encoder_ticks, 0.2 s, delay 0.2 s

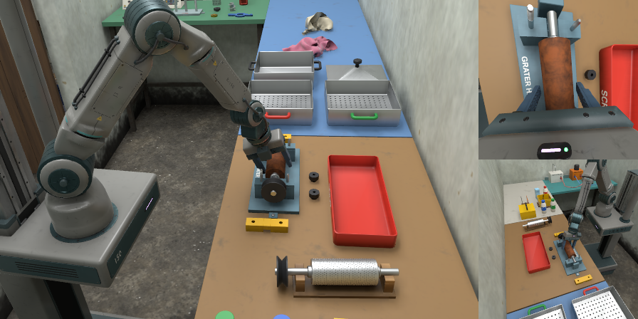R joints -23 34 16 115 -30 10 -34, 494 328 912, 29 28 -91, 94 8 32, 71. Torso joints 545. Camera 646 -730 1647, -20 81 -55, 98 20 -5
1790,2433,2230,3359,1706,2157,1658,71,545

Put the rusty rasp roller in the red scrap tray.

1792,2428,2232,3362,1707,2158,1657,45,545
